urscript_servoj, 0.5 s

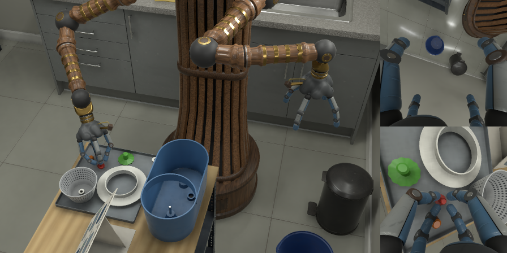R joints 88 66 -118 109 60 -42 85, 606 -382 55, 43 30 -85, 57 -82 0, 28, tips 0 -24 179, 24 0 179, 0 24 179, -24 0 179. L joints -27 89 89 132 -88 -92 -42, 444 480 348, 2 -1 -100, -47 -89 0, 195, tips 0 110 179, 110 0 179, 0 -110 179, -110 0 179. Torso joints 434. Base. Camera 1845 336 1638, -68 -17 -71, -21 98 -3
servoj([1.5333, 1.1586, -2.0598, 1.9007, 1.0436, -0.7386, 1.4905]) # right
rq_move(218) # right
set_thumb([0.000, -0.024, 0.179]) # right
set_index([0.024, 0.000, 0.179]) # right
set_middle([0.000, 0.024, 0.179]) # right
set_ring([-0.024, 0.000, 0.179]) # right
servoj([-0.4728, 1.5489, 1.5575, 2.2978, -1.5437, -1.6098, -0.7372]) # left
rq_move(0) # left
set_thumb([0.000, 0.110, 0.179]) # left
set_index([0.110, 0.000, 0.179]) # left
set_middle([0.000, -0.110, 0.179]) # left
set_ring([-0.110, 0.000, 0.179]) # left
set_torso([0.434])
set_base([0.000, 0.000, 0.0000])

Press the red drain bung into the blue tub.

servoj([1.5327, 1.1476, -2.0647, 1.8902, 1.0336, -0.7334, 1.4864]) # right
rq_move(221) # right
set_thumb([0.000, -0.022, 0.179]) # right
set_index([0.022, 0.000, 0.179]) # right
set_middle([0.000, 0.021, 0.179]) # right
set_ring([-0.021, 0.000, 0.179]) # right
